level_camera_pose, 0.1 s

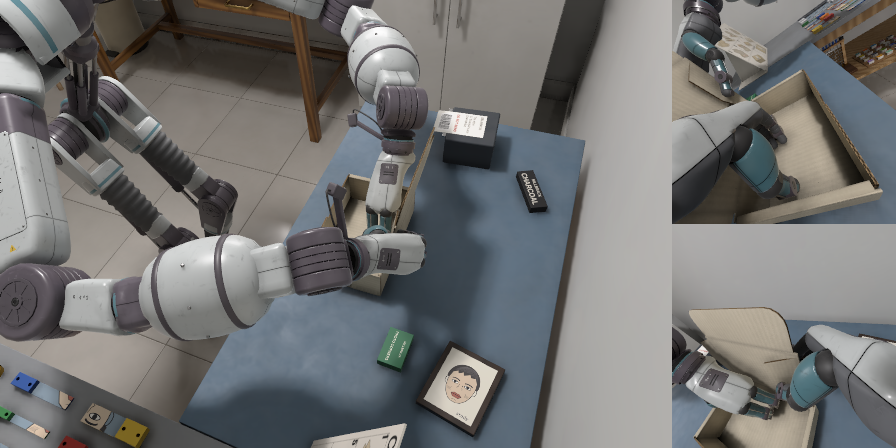R 40 745 564, -3 68 73, 96 22 -17, 5, tips 22 48 150, 30 74 153, 6 73 152. L 30 858 685, 1 100 1, 22 -1 98, 64, tips 22 -16 154, 30 -100 154, 6 -100 154. Base. Camera 881, -6 78 63, 100 8 0
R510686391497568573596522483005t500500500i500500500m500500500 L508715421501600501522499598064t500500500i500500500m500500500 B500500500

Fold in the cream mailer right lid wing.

R511687390497568574596522483011t499494502i500502501m500502501 L508721421500600499522501598049t501490500i500499501
